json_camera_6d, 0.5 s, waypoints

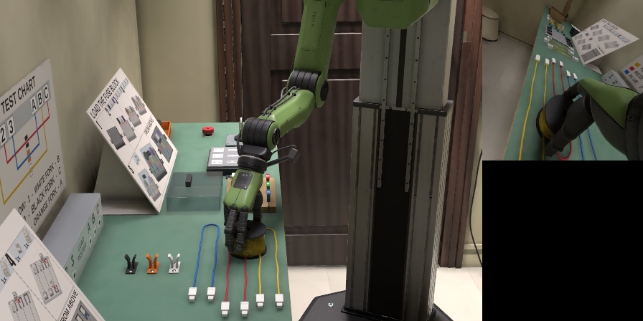R 13 161 1457, 2 93 38, -46 35 -82, 96, tips 15 -10 124, 24 103 125, 6 103 126, -10 40 66. Base. Camera 1527, -2 -93 -37
{"arm": {"position": [0.013, 0.161, 1.457], "rotation": [0.890, 0.152, -0.430, -0.456, 0.347, -0.820], "gripper": 0.096, "thumb": [0.015, -0.010, 0.124], "index": [0.024, 0.103, 0.125], "middle": [0.006, 0.103, 0.126], "ring": [-0.010, 0.040, 0.066]}, "base": [0.000, 0.000, 0.000]}

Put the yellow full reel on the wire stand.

{"arm": {"position": [0.013, 0.162, 1.456], "rotation": [0.887, 0.150, -0.437, -0.462, 0.343, -0.818], "gripper": 0.087, "thumb": [0.015, -0.006, 0.125], "index": [0.024, 0.096, 0.126], "middle": [0.006, 0.097, 0.126], "ring": [-0.010, 0.041, 0.065]}, "base": [0.000, 0.000, 0.000]}
